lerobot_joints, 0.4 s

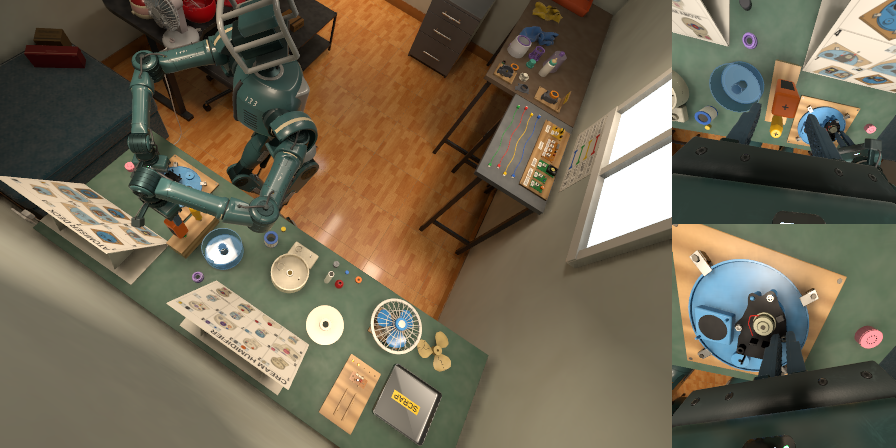R joints 83 14 -95 80 -96 82 11, 486 -18 69, 0 0 -100, 83 -56 0, 8. L joints 100 47 -83 87 -83 104 68, 503 263 268, 0 -1 -100, 45 -89 0, 62. Torso joints 383. Base. Camera 426 801 1273, -35 -25 -91, -84 51 18
{"right_j1.pos": 82.7, "right_j2.pos": 13.8, "right_j3.pos": -94.8, "right_j4.pos": 80.1, "right_j5.pos": -95.6, "right_j6.pos": 82.5, "right_j7.pos": 10.8, "right_grip.pos": 7, "left_j1.pos": 100.0, "left_j2.pos": 46.8, "left_j3.pos": -83.4, "left_j4.pos": 87.2, "left_j5.pos": -83.4, "left_j6.pos": 104.0, "left_j7.pos": 68.1, "left_grip.pos": 56, "t1.pos": 383.4, "forward.pos": 0.0, "left.pos": 0.0, "turn_left.pos": 0.0}

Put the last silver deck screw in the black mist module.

{"right_j1.pos": 82.6, "right_j2.pos": 13.8, "right_j3.pos": -94.9, "right_j4.pos": 80.1, "right_j5.pos": -95.7, "right_j6.pos": 82.3, "right_j7.pos": 10.9, "right_grip.pos": 12, "left_j1.pos": 100.0, "left_j2.pos": 46.8, "left_j3.pos": -83.4, "left_j4.pos": 87.2, "left_j5.pos": -83.4, "left_j6.pos": 104.0, "left_j7.pos": 68.1, "left_grip.pos": 56, "t1.pos": 383.2, "forward.pos": 0.0, "left.pos": -0.1, "turn_left.pos": 0.0}
